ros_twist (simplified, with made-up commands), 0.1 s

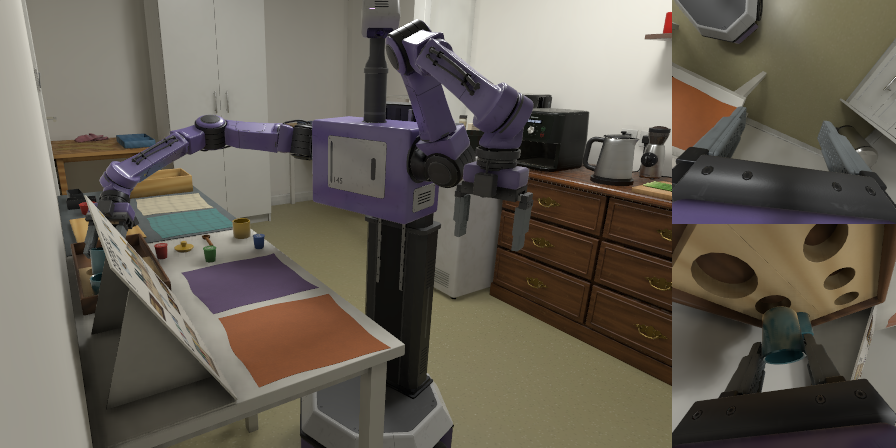R 695 -298 98, 54 52 -66, -70 72 0, 51. L 349 477 233, 0 0 -100, 0 100 0, 94. Base. Camera 1108 788 503, -72 -63 -31, -66 75 1

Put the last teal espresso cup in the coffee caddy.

right_twist: {linear: {x: 0.000, y: 0.000, z: 0.000}, angular: {x: 0.00, y: 0.00, z: 0.00}}
right_gripper: {position: 0.041}
left_twist: {linear: {x: 0.000, y: 0.000, z: 0.000}, angular: {x: 0.00, y: 0.00, z: 0.00}}
left_gripper: {position: 0.094}
cmd_vel: {linear: {x: 0.000, y: 0.000}, angular: {z: 0.00}}
